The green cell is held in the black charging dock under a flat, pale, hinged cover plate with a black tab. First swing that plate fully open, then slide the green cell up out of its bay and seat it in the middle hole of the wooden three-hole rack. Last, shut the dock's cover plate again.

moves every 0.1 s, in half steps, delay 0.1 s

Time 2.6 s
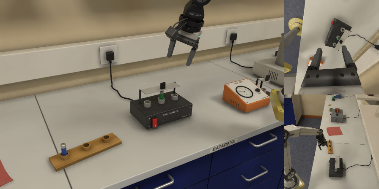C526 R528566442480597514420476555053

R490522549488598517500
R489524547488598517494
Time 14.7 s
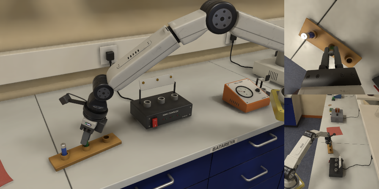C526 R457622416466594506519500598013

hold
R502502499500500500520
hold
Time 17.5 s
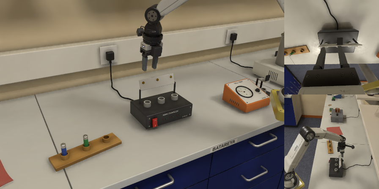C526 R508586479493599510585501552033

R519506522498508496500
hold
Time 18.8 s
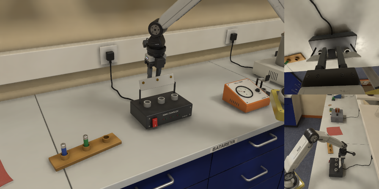C526 R512599484495599509588500547026

R500500500500500500497
R500500500500500500496
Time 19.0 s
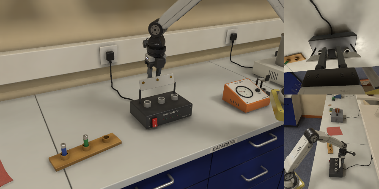C526 R512599484495599509588500547026

hold
R500500500500500500497
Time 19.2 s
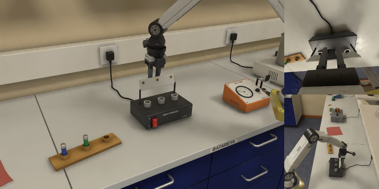C526 R512599484495599509588500547022

hold
hold
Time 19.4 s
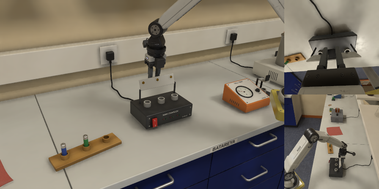C526 R512599484495599509588500547020

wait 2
R503496496
R505490491504500503500
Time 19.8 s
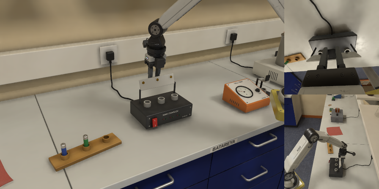C526 R512599483495599509588500547020

R508484485506500504500
R512482479509500505500
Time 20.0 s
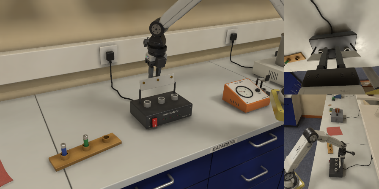C526 R512597482494599511588500547020

R514484473511500504500
R516488468511500504500
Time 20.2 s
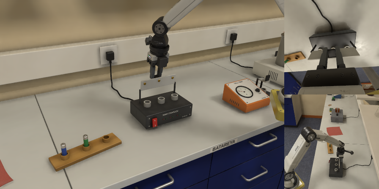C526 R514596480492599514588500547020

R518496467509500505500
R517504465510500506500
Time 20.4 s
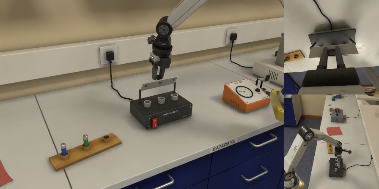C526 R516595477491598518588500547020

R516510468510500506500
R513516472509500505500
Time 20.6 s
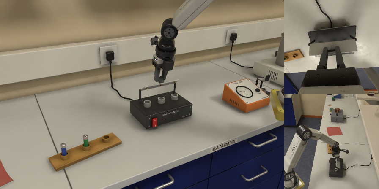C526 R517596473488597522588500547020

R511518477508500503500
R508518483
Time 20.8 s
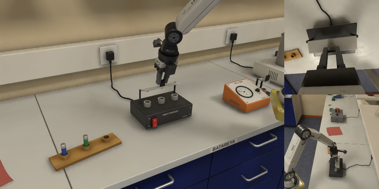C526 R519597471486596526588500547020

R506514488501500502500
hold
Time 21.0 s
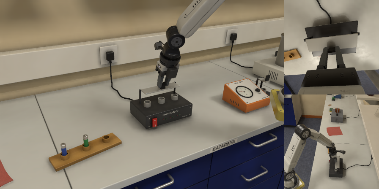C526 R519599469486595527588500547020

hold
R501504497
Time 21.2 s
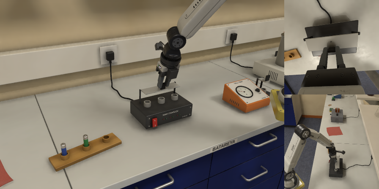C526 R520599469485595527588500547020

hold
R501504497499500498513
hold
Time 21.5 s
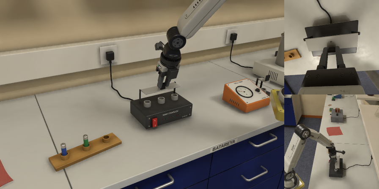C526 R520599469485595527588500547024

hold
R500500500
R501490497
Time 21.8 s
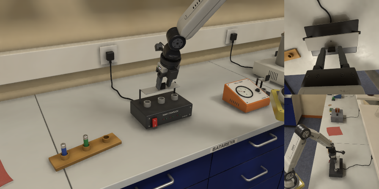C526 R520600469486595527588500547033

R505470491
R507448488500500500509
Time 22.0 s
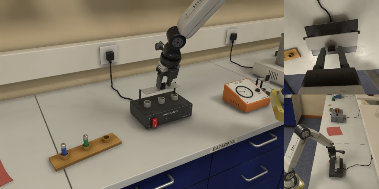C526 R520598468486595527588500547033

R509432482
R508424480500500500519
